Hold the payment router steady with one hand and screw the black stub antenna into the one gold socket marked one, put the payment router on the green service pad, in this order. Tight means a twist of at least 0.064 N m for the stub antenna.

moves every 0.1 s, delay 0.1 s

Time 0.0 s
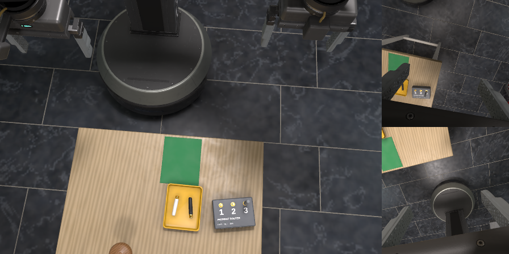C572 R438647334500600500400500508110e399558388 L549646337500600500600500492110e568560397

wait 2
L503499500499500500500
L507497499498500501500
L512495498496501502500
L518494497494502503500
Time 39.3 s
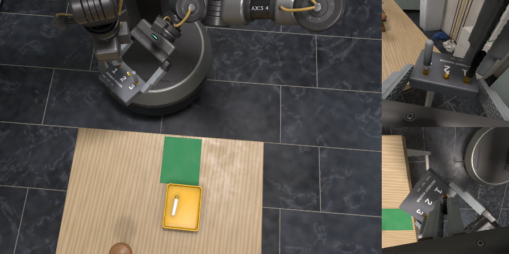C572 R457684349500600500517500599008e405585368 L462694342435538434429500570100e568656366

R500500500500557500500e495510494
R500500500500557500500
R500500501499558500500
R500500500499558500500
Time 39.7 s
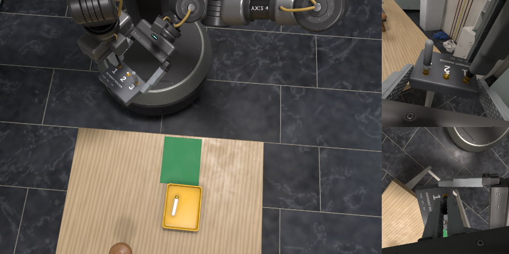C572 R457684349500600500584500554008e402590365 L462694342435538434429500570100e568656366

R500500500500558500500
R500500500500557500500
R500500500500557501500e499506498
R500500500500557501500e501501500
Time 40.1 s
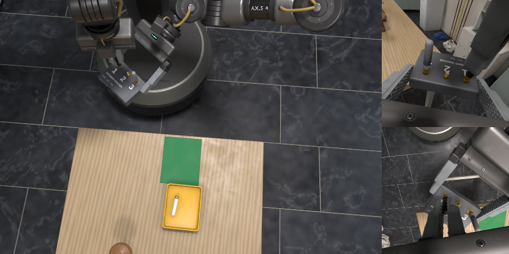C572 R457684349500600500599500485008e401595363 L462694342435538434429500570100e568656366

R499500500500557500500e500501500
R499500500500558500500e500498501
R499500500500558501500
R499499500500558501500e503497501
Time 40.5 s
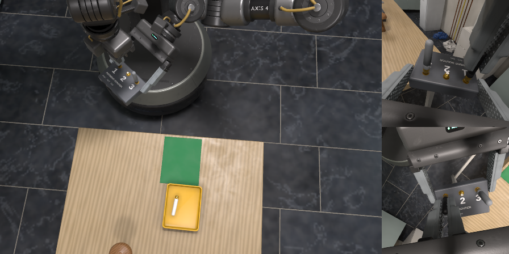C572 R457684349500600500547500412008e401595363 L461694342435538434429500570100e568656365

R500500500500558501500
R499500500500558501500e501498501
R499500501500558501500e501499501
R499499500500548501514
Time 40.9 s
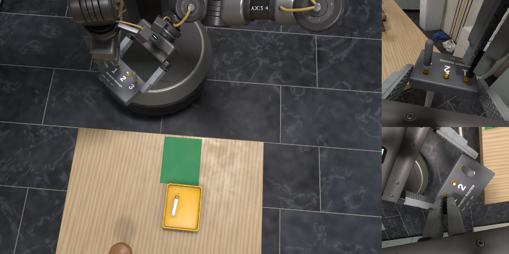C572 R457684349500600500467500406008e401595363 L461695342435538434429500570100e568656365

R499500501500526500508
R499500500500508500500
hold
R500499501500490500500
